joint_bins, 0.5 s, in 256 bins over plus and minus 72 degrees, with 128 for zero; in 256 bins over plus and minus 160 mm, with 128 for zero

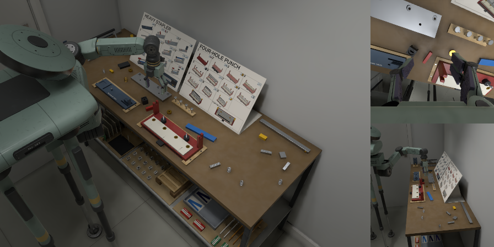R joints -70 109 77 113 67 93 -64, 646 68 132, 0 -1 -100, 31 -95 1, 84. Torso joints 615. Base. Camera -123 -926 1201, 48 49 -73, 71 -70 0

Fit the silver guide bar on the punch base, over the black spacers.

126 129 135 119 130 126 105 178 129 128 128 128
